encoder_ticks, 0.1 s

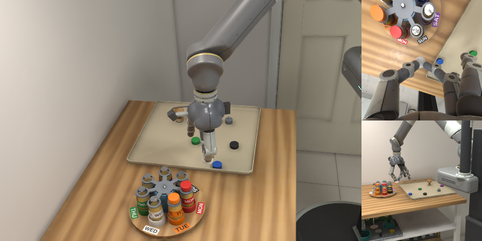R joints -25 39 -10 97 -3 50 81, 614 181 151, 3 1 -100, 12 -99 -1, 8, tips 0 -18 175, 30 101 174, 0 13 177, -30 96 176. Torso joints 881. Camera 649 1055 864, 3 -82 -57, -100 2 -8
1759,2495,1936,3155,2009,2611,2971,8,0,-18,175,30,101,174,0,13,177,-30,96,176,881

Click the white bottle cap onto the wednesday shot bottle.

1753,2549,1940,3035,1988,2685,2956,0,0,-2,169,30,99,175,0,-9,166,-30,95,176,881
